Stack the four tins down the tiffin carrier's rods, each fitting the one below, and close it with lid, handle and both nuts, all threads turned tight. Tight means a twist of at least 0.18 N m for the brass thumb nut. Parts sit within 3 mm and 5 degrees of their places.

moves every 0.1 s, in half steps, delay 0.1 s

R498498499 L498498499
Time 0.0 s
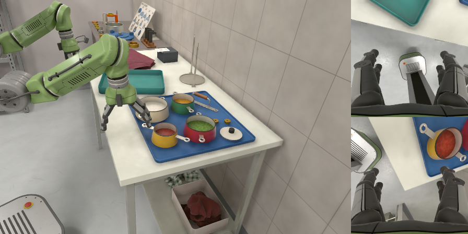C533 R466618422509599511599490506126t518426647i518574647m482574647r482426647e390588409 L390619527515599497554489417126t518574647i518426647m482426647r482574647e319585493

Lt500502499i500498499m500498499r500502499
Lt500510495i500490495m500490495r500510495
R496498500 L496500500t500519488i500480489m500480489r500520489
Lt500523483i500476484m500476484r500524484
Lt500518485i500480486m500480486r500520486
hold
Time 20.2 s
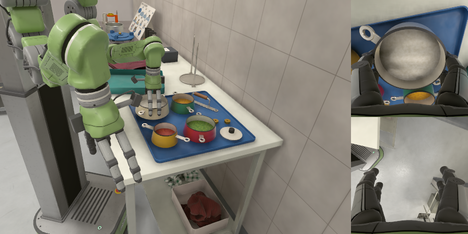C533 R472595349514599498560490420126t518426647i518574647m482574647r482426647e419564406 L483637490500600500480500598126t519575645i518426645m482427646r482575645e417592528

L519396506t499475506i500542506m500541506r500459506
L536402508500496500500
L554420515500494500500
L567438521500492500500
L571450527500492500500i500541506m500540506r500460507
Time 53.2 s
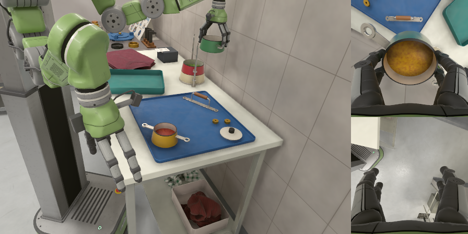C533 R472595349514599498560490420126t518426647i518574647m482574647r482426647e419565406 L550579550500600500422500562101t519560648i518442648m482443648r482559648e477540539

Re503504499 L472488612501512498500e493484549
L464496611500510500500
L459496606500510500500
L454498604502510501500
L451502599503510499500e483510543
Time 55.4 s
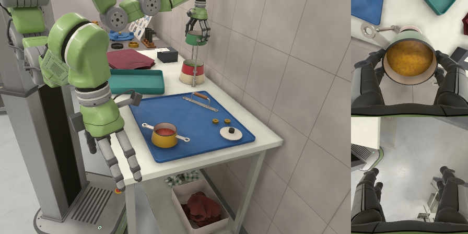C533 R472595350514599498560490420126t518426647i518574647m482574647r482426647e419565406 L534588594500600500432500574101t519560648i518442648m482443648r482559648e470545557

Li501543497m501545496r501455497
Li501543497m501545496r501455497
Li501543497m501545496r501455497
L496504499i501543497m501545496r501455497
L496516499i501543497m501545496r501455497
L496526499i501543497m501545496r501455497
L496530499i502543497m501545496r501455497
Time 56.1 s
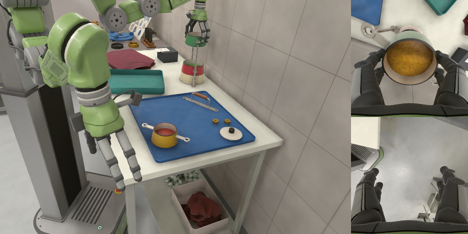C533 R472595350514599498560490420126t518426647i518574647m482574647r482426647e419565406 L534591594500600500432500574101t519560648i518442648m482443648r482559648e469548556

L498532499i502543497m501545496r502455497
L498534499i502543497m502545496r502455497
L496542499i502543497m502545496r502455497
L497558497i502543497m502545496r502455497
L496564499i502543497m502545496r502455497
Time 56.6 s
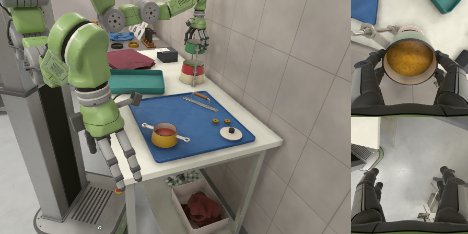C533 R472595350514599498560490420126t518426647i518574647m482574647r482426647e419565406 L534601594500600500432500574101t519560648i518442648m482443648r482559648e469553556

L496560499i502543497m502545496r502455497
L496546499i502543497m502545496r502455497
L496534499i502543497m502545496r502455497
L496526499i502543497m502545496r502455497
L496524499i502543497m502545496r502455497
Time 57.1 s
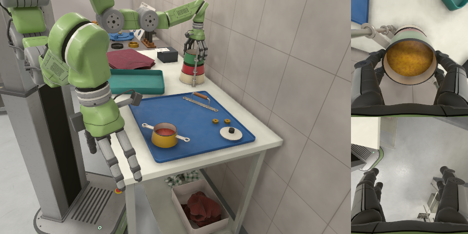C533 R472595350514599498560490420126t518426647i518574647m482574647r482426647e419565406 L534616594500600500433500574101t519560648i518442648m482443648r482559648e468563555

L497518497i502543497m502545496r502455497
Li502543497m502545496r502455497
Li502543497m502545496r502455497
Li502543497m502545496r502455497
Li502543497m502545496r502455497
Li502543497m502545496r502455497
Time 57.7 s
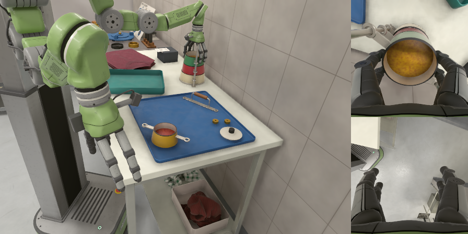C533 R472595349514599498560490420126t518426647i518574647m482574647r482426647e419565406 L534617594501600501433499574101t519560648i518442648m482443648r482559648e467564555

L496506499i502543497m502545496r502455497
Li502543497m502545496r502455497
Li502543497m502545496r502455497
L496500499i502543497m502545496r502455497
L498490499494500504500i502543497m502545496r502455497
L498478499i502543497m502545496r502455497
L498466499494498504500i502543497m502545496r502455497
L498452499i502543497m502545496r502455497
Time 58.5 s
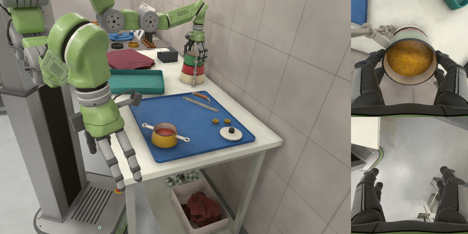C533 R472595350514599498560490420126t518426647i518574647m482574647r482426647e419565406 L534615594499600499432500574101t519560648i518442648m482443648r482559648e469561556

L496442499i502543497m502545496r502455497
L496438499i502543497m502545496r502455497
L498438499i502543497m502545496r502455497
L498438499i502543497m502545496r502455497
L496440499i502543497m502545496r502455497e507456503
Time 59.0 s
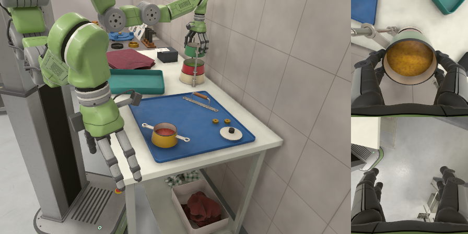C533 R472595350514599498559490420126t518426647i518574647m482574647r482426647e419565406 L534603594498600498432500573101t519560648i518442648m482443648r482559648e470555557

L498440499i502543497m502545496r502455497
L498438499i502543497m502545496r502455497
L496440499i502543497m502545496r502455497
L496438499i502543497m502545496r502455497
L496444499i502543497m502545496r502455497
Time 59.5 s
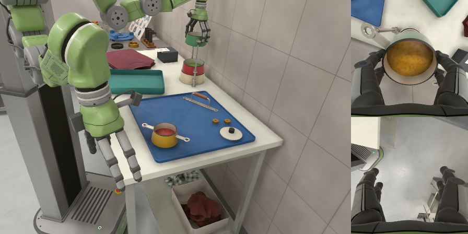C533 R472595350514599498560490420126t518426647i518574647m482574647r482426647e419564406 L534588594498600498432500573101t519560648i518442648m482443648r482559648e471544558

L498448499i502543497m502545496r502455497
L498460499i502543497m502545496r502455497
Li502543497m502545496r502455497
Li502543497m502545496r502455497
Li502543497m502545496r502455497
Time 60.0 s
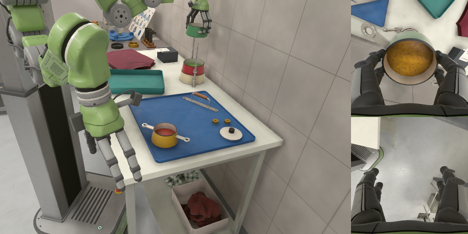C533 R472595350514599498560490420126t518426647i518574647m482574647r482426647e419564406 L534578594498600498432500573101t519560648i518442648m482443648r482559648e471536558

Li502543497m502545496r502455497
L503496488i502543497m502545496r502455497
L512496470500498500500i502543497m502545496r502455497
L523496442500494500500i502543497m502545496r502455497
L535496419500492500500i502542497m502545496r502455497
L540496402500490500500i502542497m502545496r502455497
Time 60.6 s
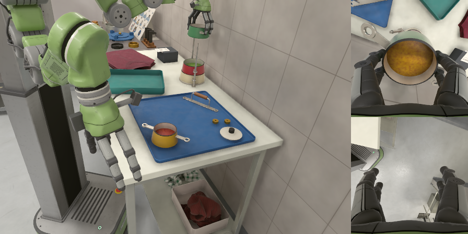C533 R472595350514599498559490420126t518426647i518574647m482574647r482426647e419564406 L537578589498600498430500572101t519560648i518442648m482443648r482559648e473537555

L538496395500490500500t499471500i502542497m502545496r502455497
L532498390500490500500i502543497m502545496r502455497
L527496390500490500500i502543497m502545496r502455497
L521500388500490500500i502542497m502545496r502455497
L514504389499490497500i502542497m502545496r502455497e509512450
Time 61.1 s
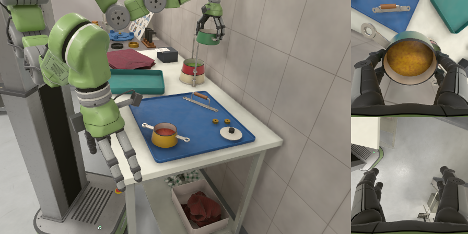C533 R472595349514599498560490420126t518426647i518574647m482574647r482426647e419564406 L548578559497600498424499564101t518560648i518442648m482443648r482559648e478540541

L505518392498490499500i502542497m502545496r502455497e498518452
L495534399500488500500i502542497m502545496r502455497e490526455
L480552410500490500500i502542497m502545496r502455497e476538458
L465562421498490499500i502542497m502545496r502455497e459544464
Re503498499 L450568432498490499500i502542497m502545496r502455497e449554471
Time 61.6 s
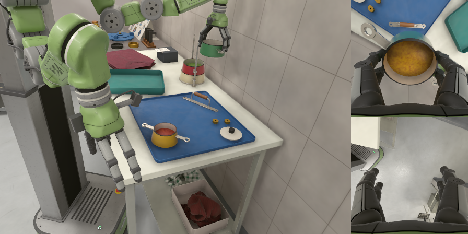C533 R472595349514599498559490420126t518426647i518574647m482574647r482426647e419565406 L547587532498600498418499557101t518560648i518442648m482443648r482559648e473548529

L443570438498492499500i502542497m502545496r502455497
L437570442500492500500i502542497m502545496r502455497
L436568446499492502500i502542497m502545496r502455497
L434568450499492502500i502542497m502545496r502455497
L433568453499492502500i502542497m502546496r502455497
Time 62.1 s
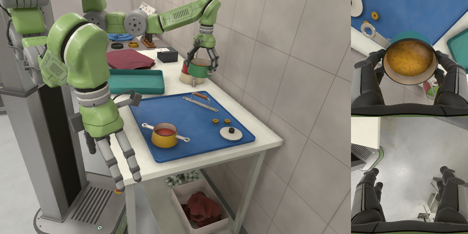C533 R472595349514599498559490420126t518426647i518574647m482574647r482426647e419564406 L532606517499600498413500550101t518560648i518442648m482443648r482559648e457565524

L438568460500492500500i502542497m502546496r502455497
L446568468500492500500i502542497m502545496r502455497
L460562477i502542497m502545496r502455497e462534498
L473550487497498501500i502542497m502545496r502455497
L484540496497498501500i502542497m502545496r502455497
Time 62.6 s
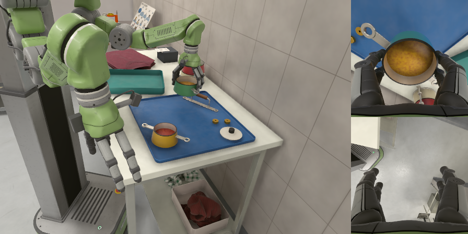C533 R472595349514599498560490420126t518426647i518574647m482574647r482426647e419564406 L520622508499600498411500545101t518560648i518442648m482443648r482559648e446576522

L488538497i502542497m502545496r502455497
L490538498i502542497m502545496r502455497
L492538499i502542497m502545496r502455497
L494538500i502542497m502545496r502455497
L497538501i502542497m502545496r502455497
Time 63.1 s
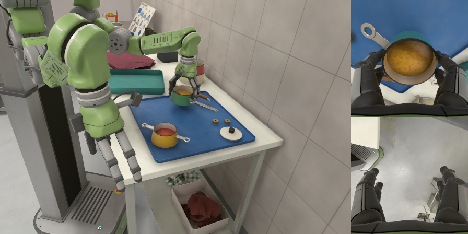C533 R472595349514599498560490420126t518426647i518574647m482574647r482426647e419564406 L517634507498600497410500544101t518560648i518442648m482443648r482559648e442582523

L499536502i502542497m502545496r502455497
L499536502i502542497m502546496r502455497
L497526501i502542497m502546496r502455497
L497512501i502542497m502546496r502455497
Li502542497m502545496r502454497
